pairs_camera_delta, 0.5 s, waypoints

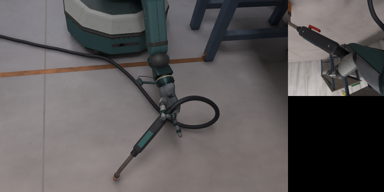R 84 89 911, -11 68 -73, 58 64 51, 49, tips 16 15 125, 25 135 106, 5 21 116. Base. Camera 1102, 10 -57 -81

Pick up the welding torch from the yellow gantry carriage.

position x=+3 y=-2 z=-1 rotation rx=+0.8 ry=+0.4 rz=+0.0 grip=-1 thumb thumb_x=+0 thumb_y=+5 thumb_z=+0 index index_x=+0 index_y=+0 index_z=-1 middle middle_x=+0 middle_y=+5 middle_z=+5 | base forward=+0 left=+0 turn_left=+0.0
